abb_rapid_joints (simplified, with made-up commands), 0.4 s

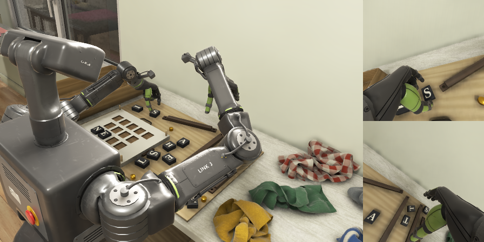R joints 92 13 -61 75 -129 97 -129, 603 -41 217, 0 0 -100, 100 0 0, 96, tips 15 -12 123, 21 106 124, 4 106 125, -13 107 122, -28 104 102. L joints 55 38 -28 79 46 -78 35, 639 310 60, 6 -28 -96, -97 -25 1, 35, tips 15 -12 124, 15 -81 125, 6 -44 74, -10 -40 67, -21 -39 60. Torso joints 300. Base. Camera -211 -552 724, 66 54 -52, 66 -75 5
T_ROB_R: MoveAbsJ [91.5,12.9,-61.2,75.2,-128.5,97.3,-129.2], v10, fine, tool0;
T_ROB_R: g_MoveTo 96.0;
T_ROB_R: Set_thumb [14.9,-12.0,123.1];
T_ROB_R: Set_index [21.1,105.6,124.2];
T_ROB_R: Set_middle [3.9,106.3,125.3];
T_ROB_R: Set_ring [-12.6,106.7,121.6];
T_ROB_R: Set_little [-28.2,104.3,102.2];
T_ROB_L: MoveAbsJ [54.7,38.3,-28.1,78.6,45.9,-77.6,34.9], v10, fine, tool0;
T_ROB_L: g_MoveTo 35.2;
T_ROB_L: Set_thumb [14.8,-12.5,124.3];
T_ROB_L: Set_index [15.3,-81.4,125.1];
T_ROB_L: Set_middle [6.5,-43.8,73.8];
T_ROB_L: Set_ring [-10.2,-39.7,66.6];
T_ROB_L: Set_little [-21.1,-39.3,59.8];
Set_torso [300.4];
Set_base [0.0,0.0,0.0];

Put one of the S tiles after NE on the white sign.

T_ROB_R: MoveAbsJ [91.5,12.9,-61.2,75.2,-128.5,97.2,-129.3], v10, fine, tool0;
T_ROB_L: MoveAbsJ [53.7,38.4,-27.9,78.6,45.6,-76.5,35.0], v20, fine, tool0;
T_ROB_L: g_MoveTo 35.5;
T_ROB_L: Set_thumb [15.6,-12.1,124.3];
T_ROB_L: Set_index [15.3,-81.6,125.1];
T_ROB_L: Set_middle [6.5,-43.8,73.9];
T_ROB_L: Set_ring [-10.2,-39.7,66.5];
T_ROB_L: Set_little [-21.7,-39.1,59.1];
Set_base [-0.1,-0.1,0.0];
